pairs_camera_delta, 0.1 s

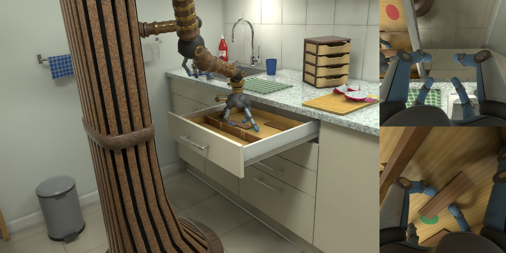R 262 -10 1764, 8 93 36, 84 -26 47, 49, tips 0 -34 164, 145 0 158, 0 34 163, -142 0 161. L 50 -310 1917, 8 93 35, -97 0 24, 80, tips 0 49 179, 50 0 179, 0 -50 179, -50 0 179. Base. Camera 1413, -8 -93 -35

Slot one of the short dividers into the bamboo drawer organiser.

R: position x=+0 y=+0 z=+0 grip=-1 thumb thumb_x=+0 thumb_y=+1 thumb_z=+0 index index_x=+1 index_y=+0 index_z=-1 middle middle_x=+0 middle_y=+0 middle_z=+0 ring ring_x=-3 ring_y=+0 ring_z=-3 | L: position x=+0 y=+0 z=+0 rotation rx=+0.0 ry=+0.0 rz=+0.1 grip=+1 thumb thumb_x=+0 thumb_y=+0 thumb_z=+0 index index_x=+0 index_y=+0 index_z=+0 middle middle_x=+0 middle_y=+0 middle_z=+0 ring ring_x=+0 ring_y=+0 ring_z=+0 | base forward=+0 left=+0 turn_left=+0.0
